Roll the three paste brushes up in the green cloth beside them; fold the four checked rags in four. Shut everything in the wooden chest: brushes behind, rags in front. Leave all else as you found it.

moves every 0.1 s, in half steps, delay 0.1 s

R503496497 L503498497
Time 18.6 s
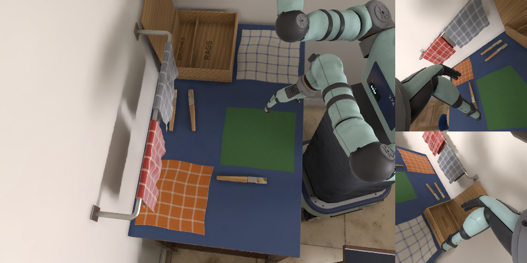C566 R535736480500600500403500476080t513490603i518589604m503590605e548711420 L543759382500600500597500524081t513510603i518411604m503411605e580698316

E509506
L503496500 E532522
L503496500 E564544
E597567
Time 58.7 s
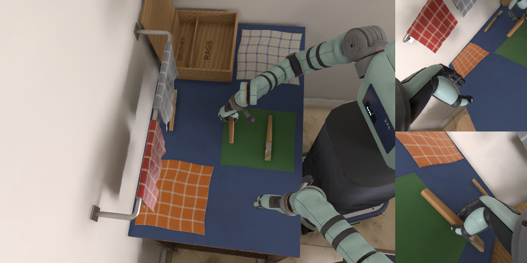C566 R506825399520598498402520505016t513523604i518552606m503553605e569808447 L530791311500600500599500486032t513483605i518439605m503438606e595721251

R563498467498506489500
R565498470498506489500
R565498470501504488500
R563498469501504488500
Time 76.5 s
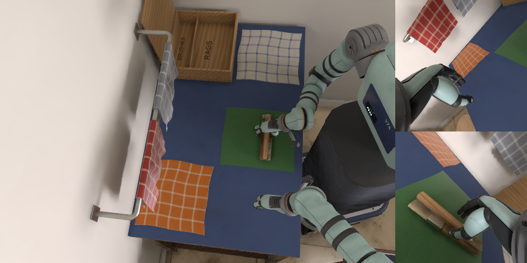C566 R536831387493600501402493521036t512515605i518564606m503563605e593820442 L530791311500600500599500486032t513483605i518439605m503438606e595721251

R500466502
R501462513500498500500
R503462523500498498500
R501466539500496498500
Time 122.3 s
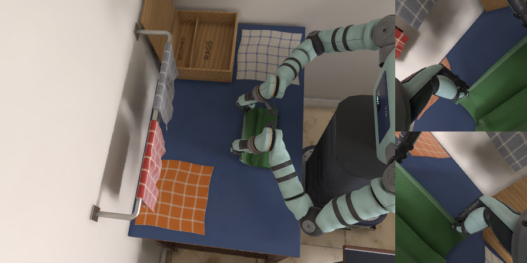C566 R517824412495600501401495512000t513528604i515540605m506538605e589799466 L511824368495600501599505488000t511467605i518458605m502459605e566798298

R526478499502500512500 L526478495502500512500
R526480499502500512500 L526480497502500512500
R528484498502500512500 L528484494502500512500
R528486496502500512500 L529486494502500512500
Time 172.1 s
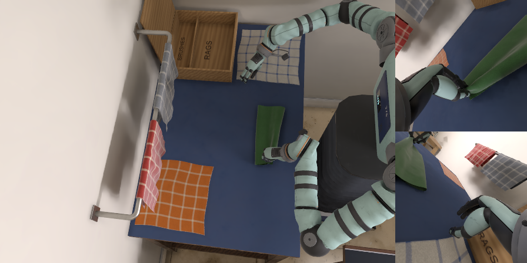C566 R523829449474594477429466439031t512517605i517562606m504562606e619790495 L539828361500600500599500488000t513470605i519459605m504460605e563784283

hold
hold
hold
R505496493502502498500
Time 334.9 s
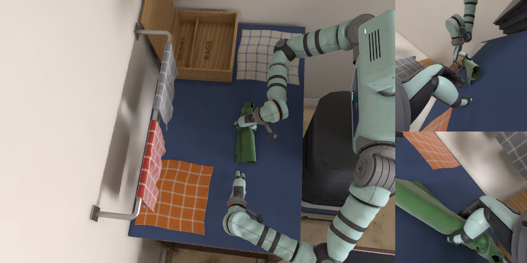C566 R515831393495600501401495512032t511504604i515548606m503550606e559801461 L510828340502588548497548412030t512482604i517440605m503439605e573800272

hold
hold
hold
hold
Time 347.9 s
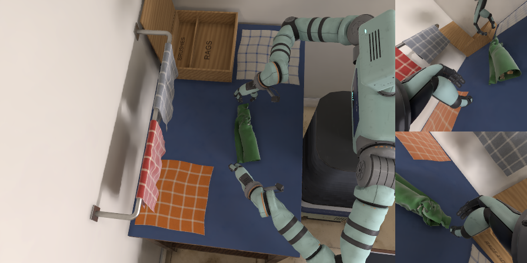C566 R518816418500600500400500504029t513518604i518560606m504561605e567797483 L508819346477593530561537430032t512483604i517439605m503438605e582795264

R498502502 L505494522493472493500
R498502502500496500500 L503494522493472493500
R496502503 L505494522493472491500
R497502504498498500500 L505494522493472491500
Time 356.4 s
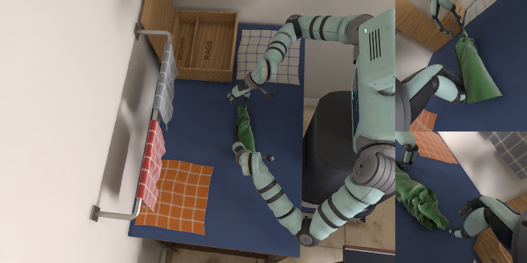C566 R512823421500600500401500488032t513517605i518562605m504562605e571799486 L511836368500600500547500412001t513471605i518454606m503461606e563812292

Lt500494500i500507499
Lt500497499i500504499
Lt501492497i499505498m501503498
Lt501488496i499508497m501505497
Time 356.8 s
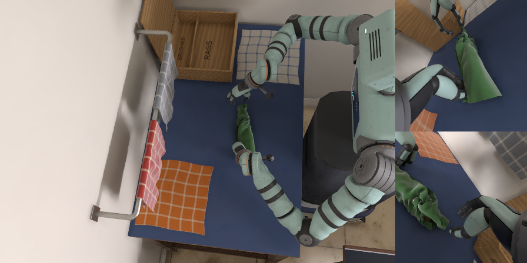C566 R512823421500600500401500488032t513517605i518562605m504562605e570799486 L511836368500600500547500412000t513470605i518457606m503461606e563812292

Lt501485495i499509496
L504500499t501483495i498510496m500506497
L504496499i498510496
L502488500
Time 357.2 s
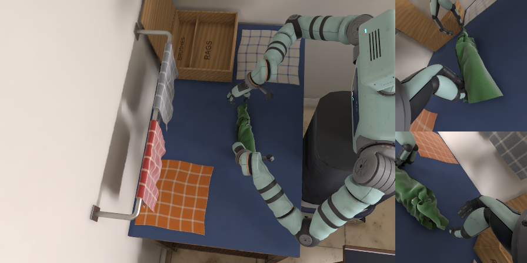C566 R512823421500600500401500488032t513517605i518562605m504562605e570799486 L511836368500600500547500412000t512469605i517458606m503461606e563812292

L504480499t502484494
L506474499500498502500
L508472499502496502500t501483494
L512472498502492500500e500500498
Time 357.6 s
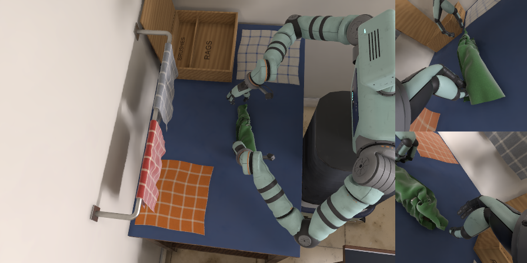C566 R512823421500600500401500488032t513517605i518562605m504562605e570799487 L511832368499600500548500412000t513469605i519458605m502461606e562810291

L514474498502490502500
L514476498504488501500
L516476498504488501500
L516476498502488502500
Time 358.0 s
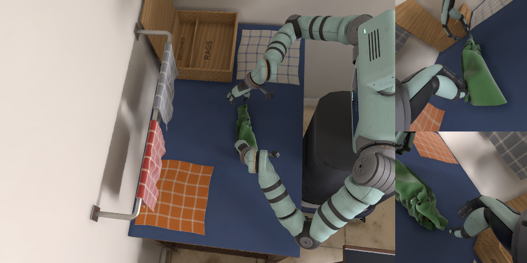C566 R512823421500600500401500488032t513517605i518562605m504562605e570799487 L514827368499600503555503416000t513468605i519458605m502461606e564810289

L516478498502488502500
L512482498502492502500
L508486499500496502500
L506492499500498500500
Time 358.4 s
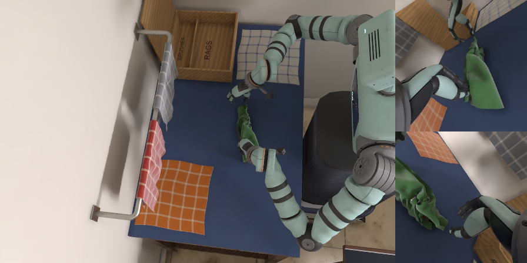C566 R512823421500600500401500488032t513517605i518562605m504562605e570799487 L516823367497600504561505421000t513468605i519458605m502461606e564810288

hold
hold
hold
hold
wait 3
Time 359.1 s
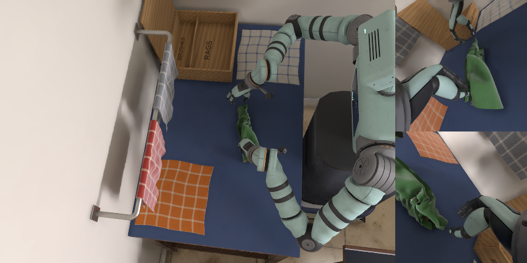C566 R512823421500600500401500488032t513517605i518562605m504562605e570799487 L517823367497600504561505421000t513468605i519458605m502461606e564810288

hold
hold
hold
hold
hold
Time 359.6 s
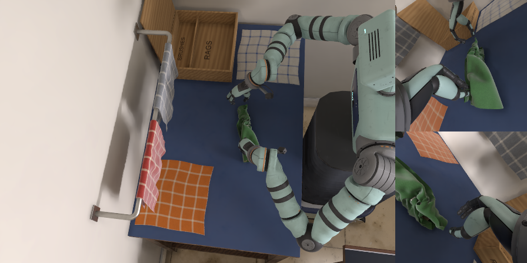C566 R512823421500600500401500488032t513517605i518562605m504562605e570799487 L517823367497600504561505421000t513468605i519458605m502461606e564810288

hold
hold
hold
hold
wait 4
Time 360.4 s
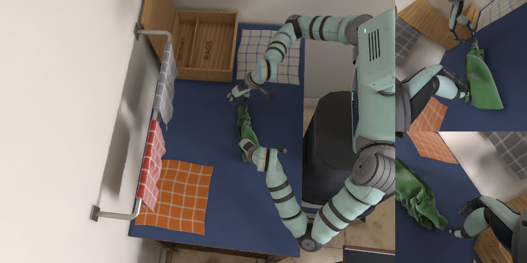C566 R512823421500600500401500488032t513517605i518562605m504562605e570799487 L517823367497600504561505421000t513468605i519458605m502461606e564810288

hold
hold
hold
hold
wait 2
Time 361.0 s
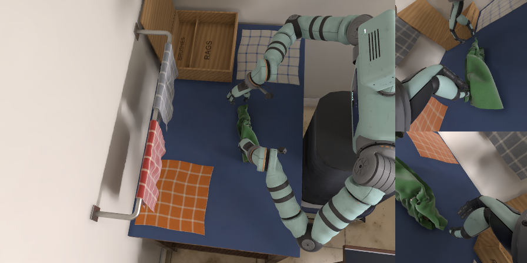C566 R512823421500600500401500488032t513517605i518562605m504562605e570799487 L517823367497600504561505421000t513468605i519458605m502461606e564810288

hold
hold
hold
hold
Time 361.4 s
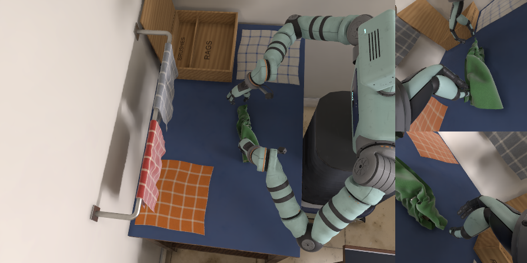C566 R512823421500600500401500488032t513517605i518562605m504562605e570799487 L517823367497600504561505421000t513468605i519458605m502461606e564810288

hold
hold
hold
hold
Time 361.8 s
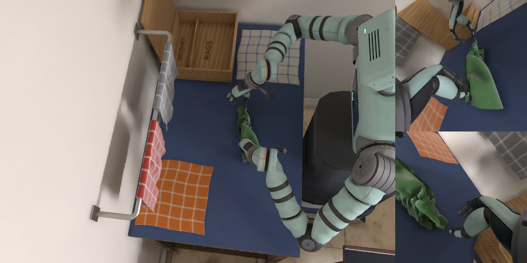C566 R512823421500600500401500488032t513517605i518562605m504562605e570799487 L517823367497600504561505421000t513468605i519458605m502461606e564810288

hold
hold
L504492501500498500500
L506488503500494502500
L510484503502492502500
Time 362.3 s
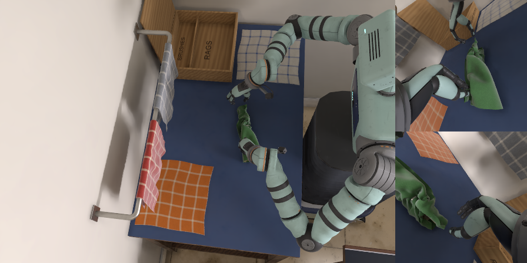C566 R512823421500600500401500488032t513517605i518562605m504562605e570799487 L517822368497600504562505422000t513468605i519458605m502461606e564810288

L516478502502490502500
L517474504500490502500
L517472506502488502500
L519474504502488502500
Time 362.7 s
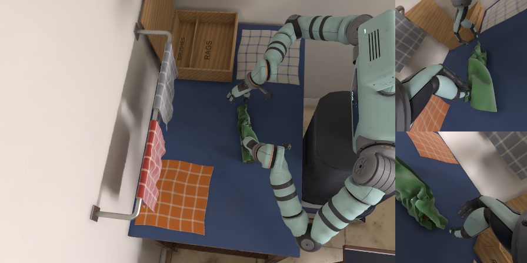C566 R512823421500600500401500488032t513517605i518562605m504562605e570799487 L520818368495600505568507427000t513468605i519458605m502461606e563809288

L519474504502488502500
L519474506502486502500
L521474505502486502500e492500513
L523476505502486502500
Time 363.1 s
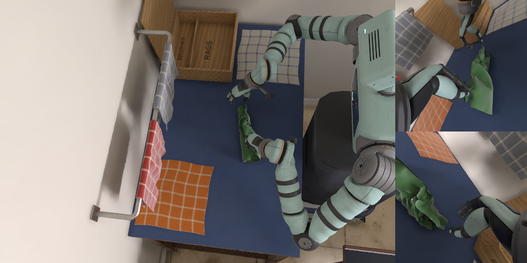C566 R512823421500600500401500488032t513517605i518562605m504562605e570799486 L524812369493600506576510436000t513468605i519458605m502461606e561808290

L523476505503486504500e492506519
L521480507503486504500e513540549
L517484504502488502500e534566576
L510490501e530548557
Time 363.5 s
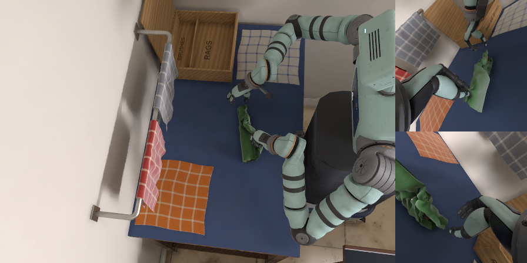C566 R512823421500600500401500488032t513517605i518562605m504562605e571798486 L528808371490599508581513443000t513468605i519458605m502461606e564816300

L504496499498498500500e511518523
Le501502506
hold
hold
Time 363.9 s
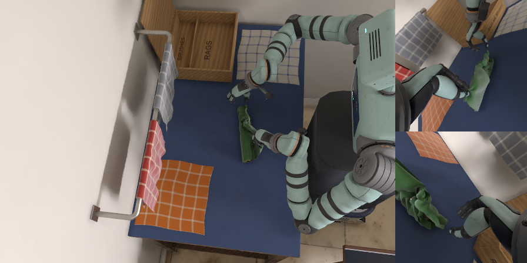C566 R512823421500600500401500488032t513517605i518562605m504562605e571798486 L528808371490599507582513445000t513468605i519458605m502461606e565818303

hold
hold
hold
hold
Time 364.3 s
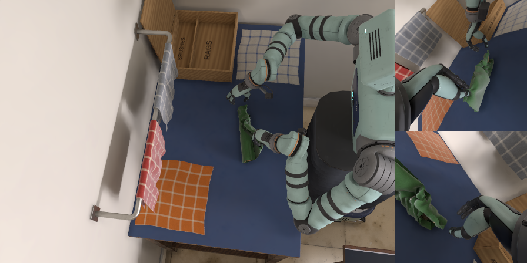C566 R512823421500600500401500488032t513517605i518562605m504562605e571798486 L528808371490599507582512444000t513468605i519458605m502461606e565818303

hold
hold
hold
hold
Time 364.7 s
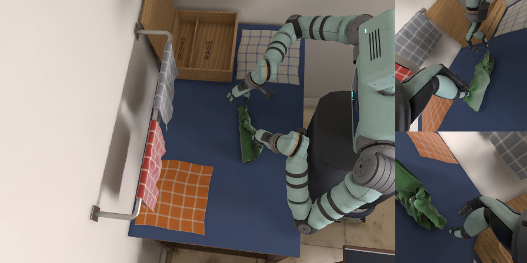C566 R512823421500600500401500488032t513517605i518562605m504562605e571798486 L528808370490599507582512444000t513468605i519458605m502461606e565818302

hold
hold
hold
hold
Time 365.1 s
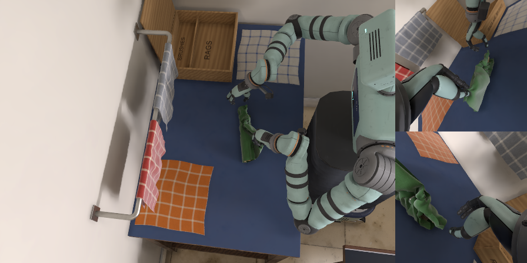C566 R512823421500600500401500488032t513517605i518562605m504562605e571798486 L528808370490599507582512444000t513468605i519458605m502461606e565818302

hold
hold
hold
hold
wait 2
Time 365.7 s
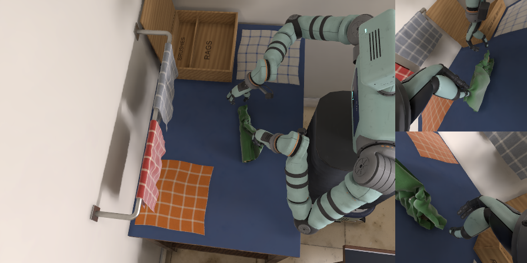C566 R512823421500600500401500488032t513517605i518562605m504562605e571798486 L528808371490599507582512444000t513468605i519458605m502461606e565818302

hold
hold
hold
hold
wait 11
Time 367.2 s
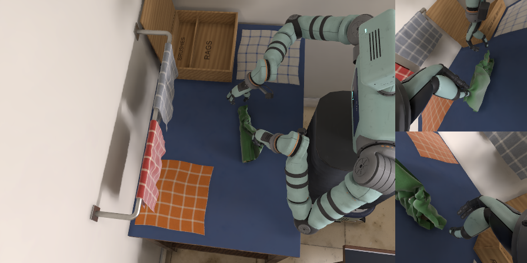C566 R512823421500600500401500488032t513517605i518562605m504562605e571798486 L528808370490599507582512444000t513468605i519458605m502461606e565818302

R498496500 L498496502 B498500500
R492496503 L492496503 B495501500
R489496506 L489496506 B492502500
R485496506 L485496506 B490502500
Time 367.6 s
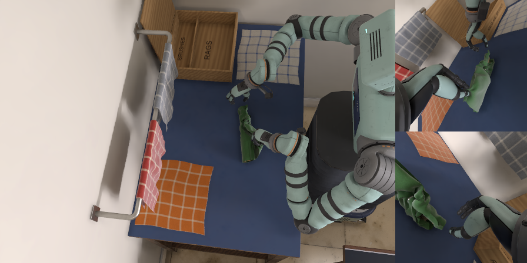C566 R511823421500600500401500488032t513517605i518562605m504562605e572798486 L528808371490599507582512444000t513468605i519458605m502461606e566817303

R481496507 L481496507 B489502501
R477498507 L477498509 B487502501
R475498509 L475498509 B486503500
R475496509 L477496509 B486503500
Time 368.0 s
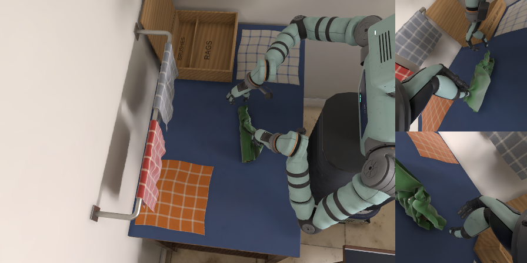C566 R511823421501600500401501487032t513517605i518562605m504562605e576797483 L528808371490599507582512445000t513468605i519458605m502461606e569816303

R475496507 L477496507 B486503500
R477496509 L475496507 B487502500
R479496509 L479496507500500502500 B488502500
R481498509 L481496509 B489502501
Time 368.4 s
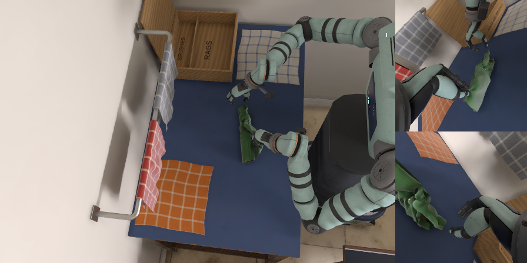C566 R511823421501600500401501487032t513517605i518562605m504562605e580796481 L528808371490599507582512445000t513468605i519458605m502461606e572815302

R486498504 L485496506 B491502501
R490496503 L490496503 B494501500
L496498501 B497501500
R498498502
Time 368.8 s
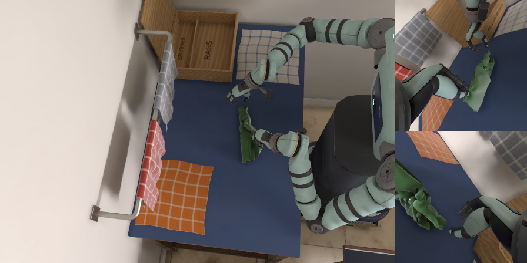C566 R512823421500600500401500487032t513517605i518562605m504562605e582795479 L528808370489599507582513445000t513468605i519458605m502461606e574814302

hold
hold
hold
hold
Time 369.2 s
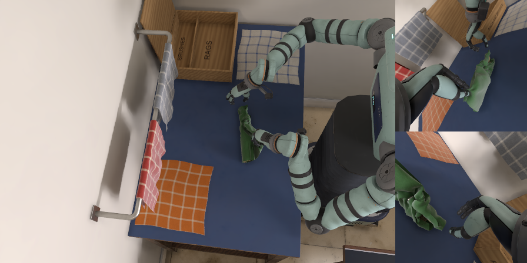C566 R511823421500600500401500487032t513517605i518562605m504562605e582795479 L528808370489599507582513445000t513468605i519458605m502461606e574815302

R502498500 L502498500
R502500500e505494495 L502500500e510494499
Re511486493 L502500500e522484495
Re515478490 Le528476494
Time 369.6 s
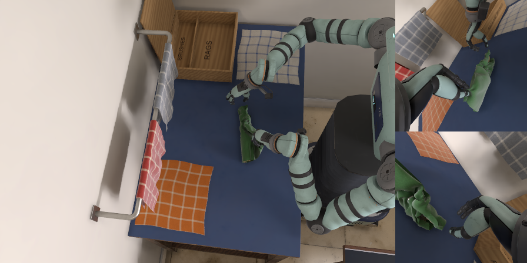C566 R511823421500600500401500487032t513517605i518562605m504562605e583794479 L528808370489599507582513445000t513468605i519458605m502461606e576813302

Re515476488 L504498499e529474494
Re513476488 Le526474495
R502498500e511480491 L502498500e522478495
R500496500e507486493 L502496500e514484496
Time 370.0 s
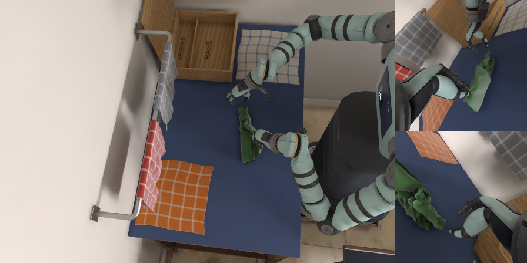C566 R512823421500600500401500487032t513517605i518562605m504562605e586788477 L528808370489599507582513445000t513468605i519458605m502461606e582808300

Re501492496 Le506490497
R502498500
hold
L502496500
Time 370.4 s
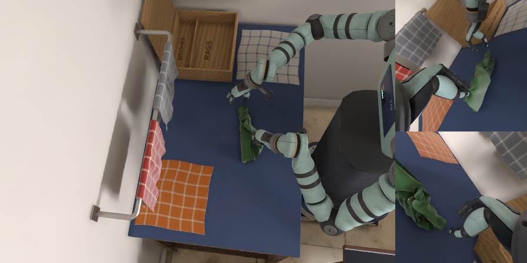C566 R511823421500600500401500487032t513517605i518562605m504562605e587788477 L528808370489599507582513445000t513468605i519458605m502461606e583807300

hold
hold
hold
hold
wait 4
